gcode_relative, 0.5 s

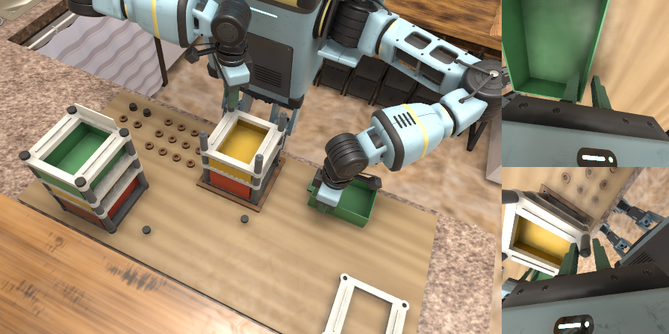R 296 53 210, 0 0 -100, -69 -72 0, 26. L 372 358 54, 0 0 -100, 100 2 0, 23. Base. Camera 851 343 845, -52 -21 -83, -44 90 5

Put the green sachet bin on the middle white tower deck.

T1 G91 G1 X-0.1 Y0.0 Z11.7 A0.0 B0.0 C0.0 S30.6
T2 G91 G1 X-0.7 Y-2.9 Z11.2 A0.0 B0.0 C-2.5 S0.0
